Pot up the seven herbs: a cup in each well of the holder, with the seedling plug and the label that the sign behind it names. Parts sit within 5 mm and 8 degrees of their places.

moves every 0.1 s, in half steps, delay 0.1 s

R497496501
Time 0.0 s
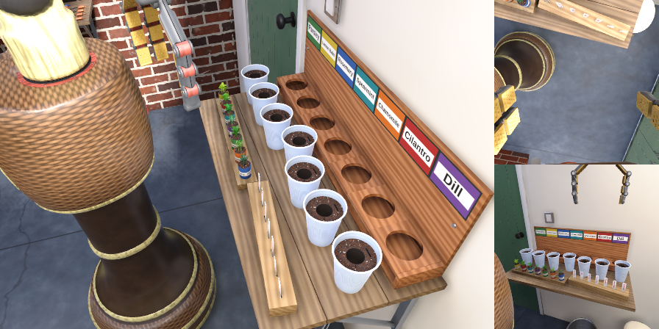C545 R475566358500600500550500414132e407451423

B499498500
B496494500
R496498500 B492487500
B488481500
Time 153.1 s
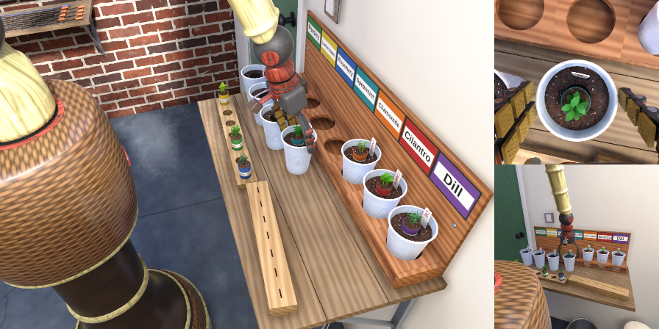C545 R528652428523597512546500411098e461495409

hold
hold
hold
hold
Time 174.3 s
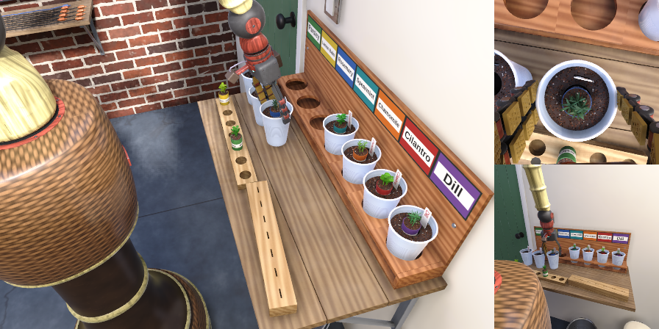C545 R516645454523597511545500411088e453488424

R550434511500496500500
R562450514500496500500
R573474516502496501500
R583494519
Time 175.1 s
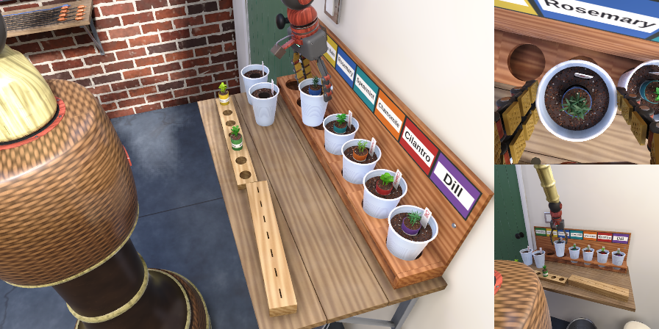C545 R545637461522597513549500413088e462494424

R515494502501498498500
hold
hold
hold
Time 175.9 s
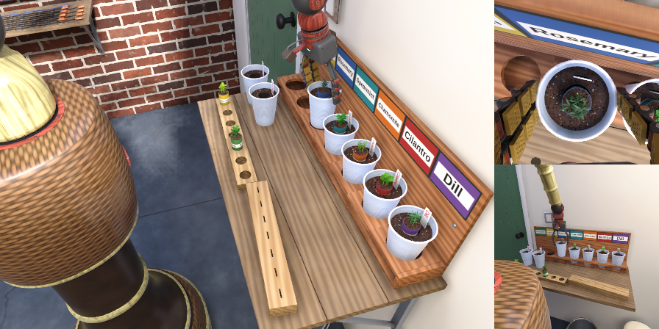C545 R550643462522597513550500413088e467500426

R495538497
R494524498499500497510
R496508500499500497505
R498500499500500500500
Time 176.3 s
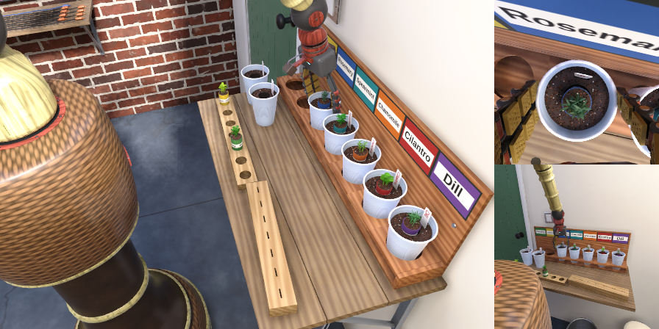C545 R549650461523597513550500413088e468504427

hold
hold
R497500498
hold
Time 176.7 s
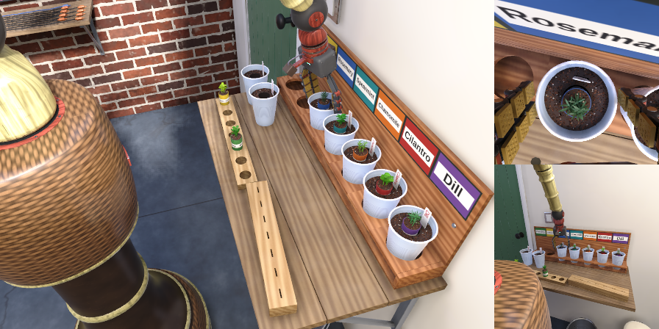C545 R550650461523597513550500413098e469505427

hold
hold
hold
hold
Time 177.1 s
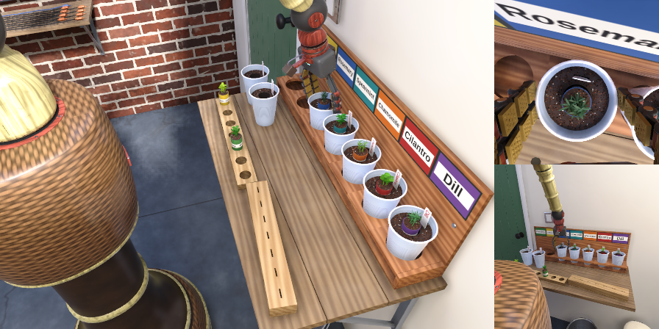C545 R550650461522597513550500413093e469505427

R498472499
R498446499
R494420501
R485416505
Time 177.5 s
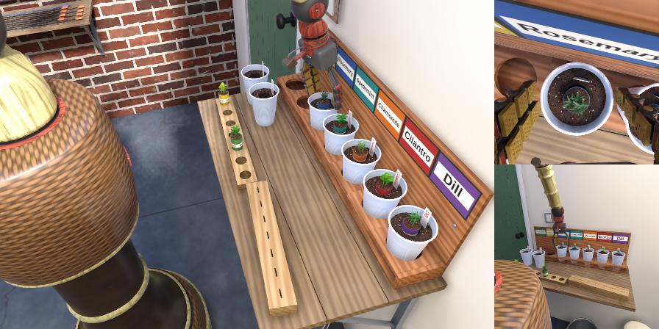C545 R549641461523597513550500413093e465498425

R464436520499502502500
R436470533498506506500
R413496544496510510500
R401504551496512510460
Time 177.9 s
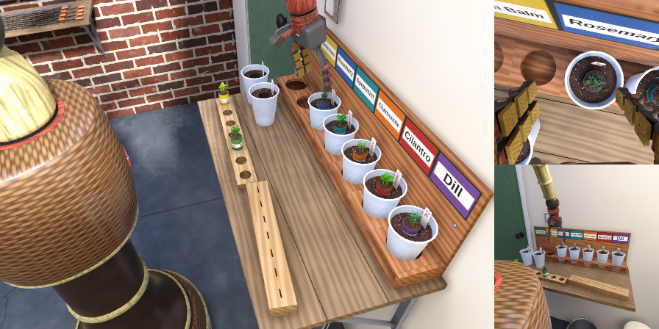C545 R538633468520597511546501411093e457490428

R395508554496512510460
R395508554496512510460
R396508552497510512500
R397508550497510512500
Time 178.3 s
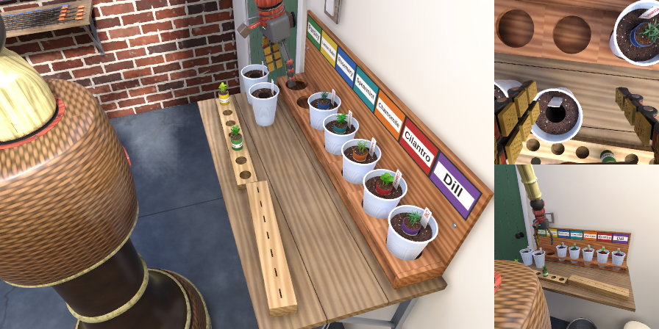C545 R516635480515599506538500407093e449487437

R398516549497512512500
R400522550498512511460
R400528550498512511460
R401530548498512511467
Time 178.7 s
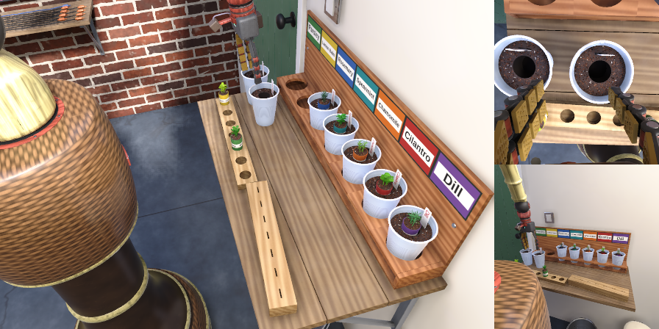C545 R494640491508600503529500404069e441488446

R404534546498512511500
R414536542498510511500
R433532531499508509500
R457522520500506507500
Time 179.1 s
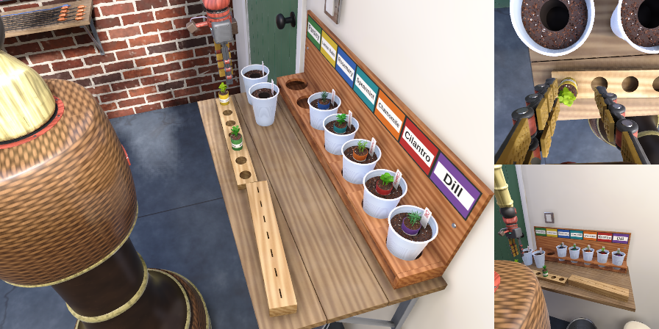C545 R477648501502600500522499402044e436493455

R479510508
R493502500
hold
hold
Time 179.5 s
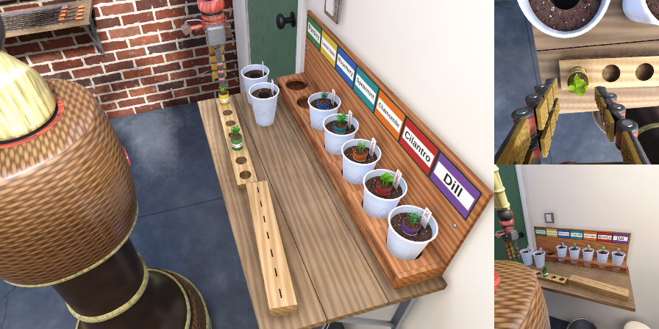C545 R474650502500600500521500402044e436494456

R502512497
R503532495
R502546494
R500546496
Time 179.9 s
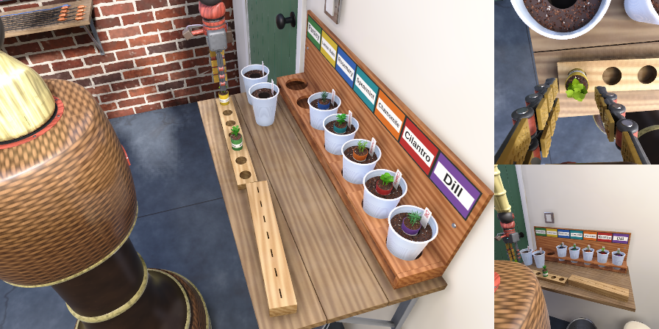C545 R474656502500600500521500402044e438498458

R499538497
R499526497
R498512496
hold
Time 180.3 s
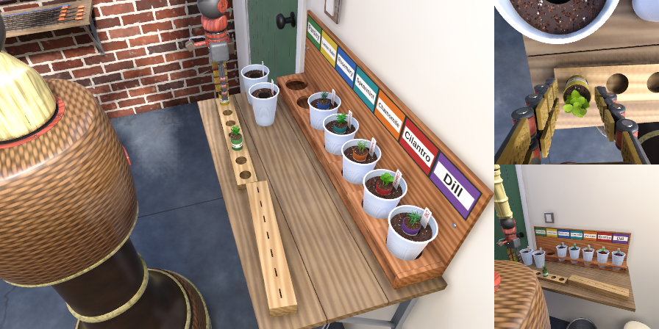C545 R474663501500600500521500402044e440503460

hold
R499496497500500500487
hold
hold
hold
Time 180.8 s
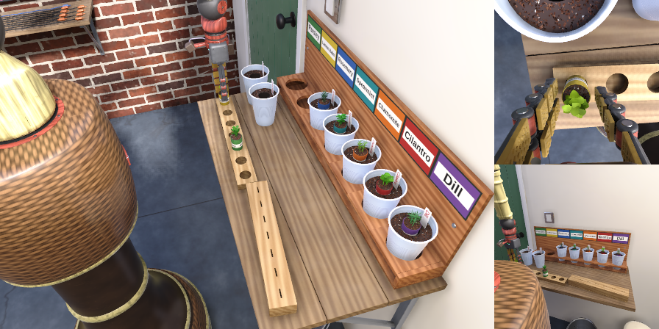C545 R474663501500600500521500402044e440503460

hold
hold
hold
R499496497500500500497
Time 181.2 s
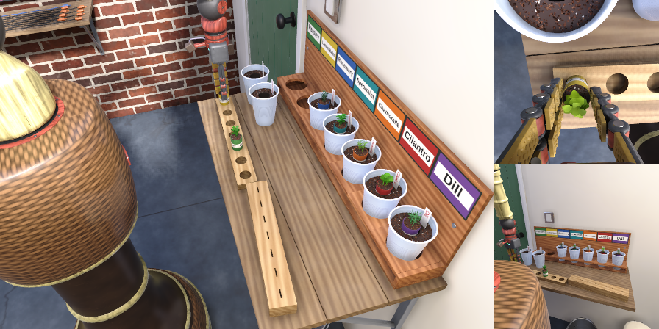C545 R474663501500600500521500402032e440503460

hold
hold
R499496497501500498496
R499496497501500498509
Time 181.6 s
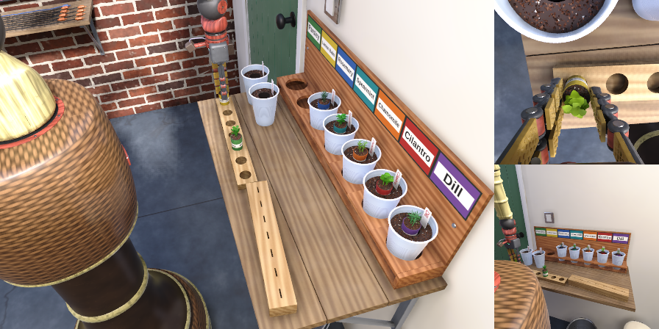C545 R475663501500600500521500402031e440503460

R499496497500500500500
hold
hold
hold
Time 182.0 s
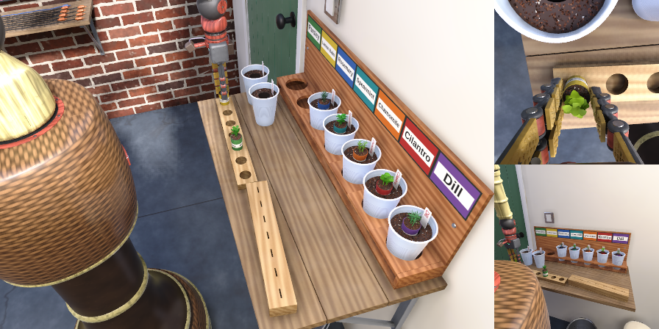C545 R475663501500600500521500402032e440503461

hold
hold
R498472496
R499446497
R507418493
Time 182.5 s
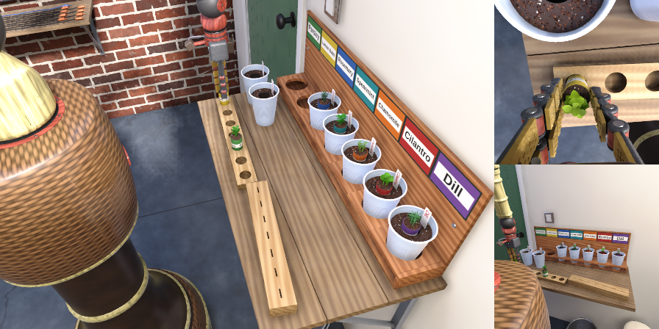C545 R475658501500600500521500402032e438499459

R520404484
R544404471500498500500
R567418458
R580432449499498502500
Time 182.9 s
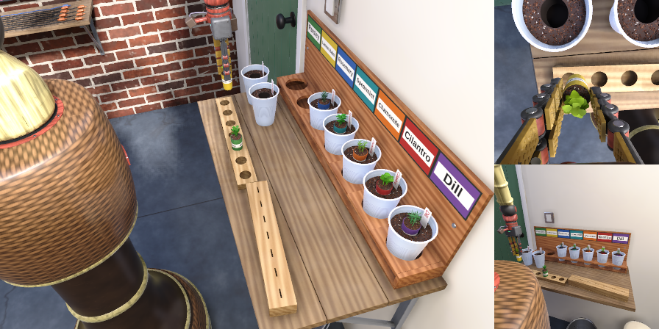C545 R483640496500600501522500402032e438488449

R587440449499496502500
R588462444
R585486445498498499500
R567504455499498497500
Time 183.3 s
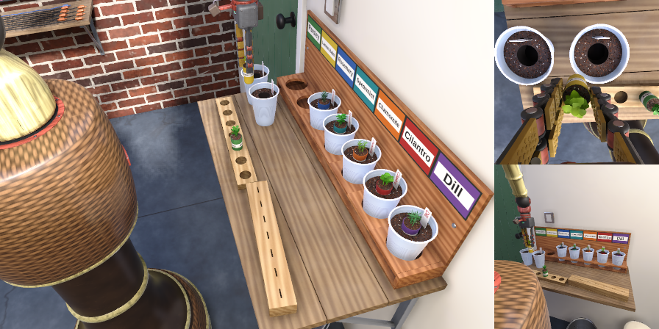C545 R501632485499600500524501403032e445486441

R545510470499498497500
R520506484
R504498493
hold
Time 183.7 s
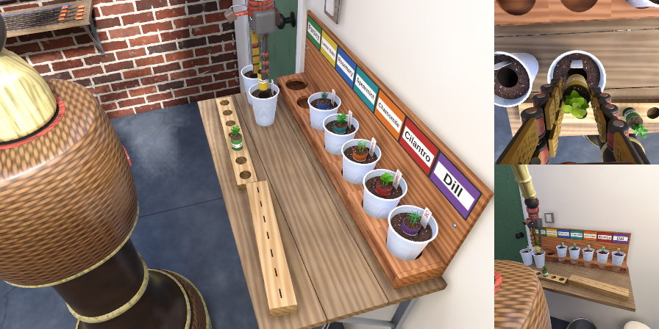C545 R507634481500600500525500403032e448488439

hold
R499514497
R500530496
R499544497
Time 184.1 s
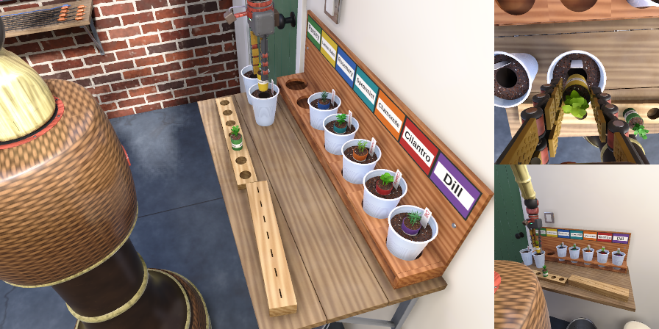C545 R507637481500600500525500403032e450490440

R501544498
R498544496
R498538496
R498528496
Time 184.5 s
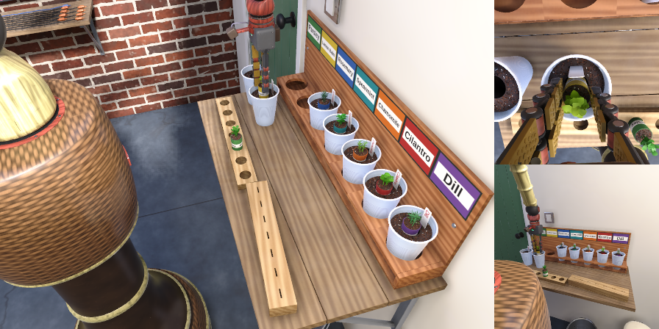C545 R507647481500600500525500403032e453496443

R499520497501500498510
R499508497500500500507
hold
hold
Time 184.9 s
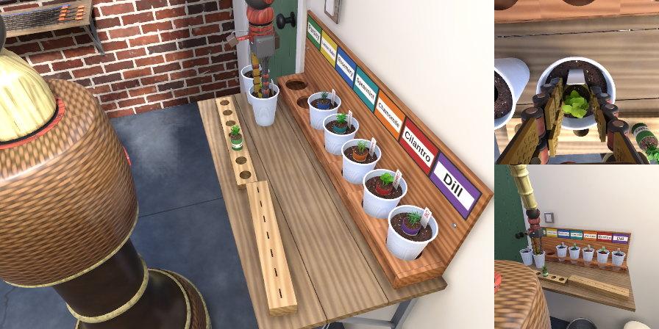C545 R507650481500600500525500403032e454498443

hold
hold
hold
hold
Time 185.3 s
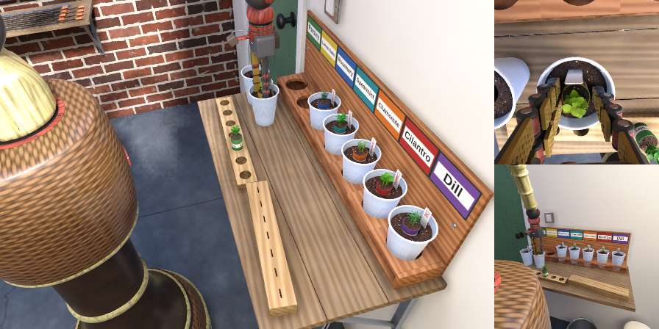C545 R507650481500600500525500403039e454498443

hold
R499494497501500498500
R499480497502498497500
R499466497503494495500
